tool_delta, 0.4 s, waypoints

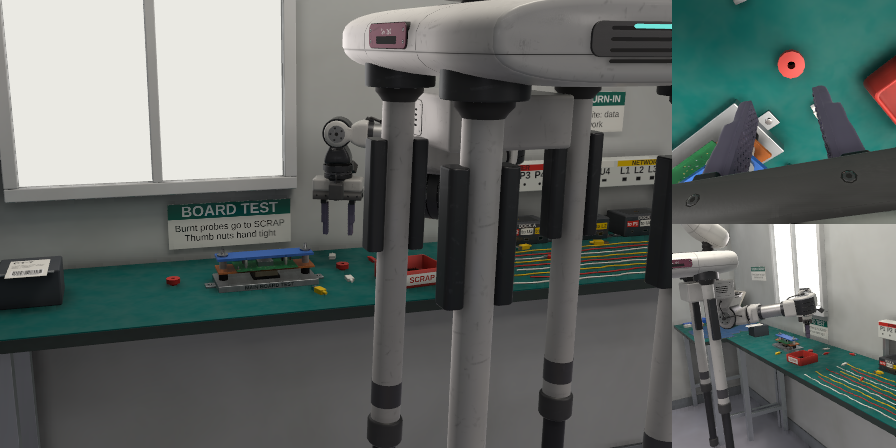R 7 420 1691, 0 100 1, 99 0 -14, 46. Base. Camera 520, 0 23 97, 100 -1 0

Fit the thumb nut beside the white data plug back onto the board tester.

R506509551500500486500
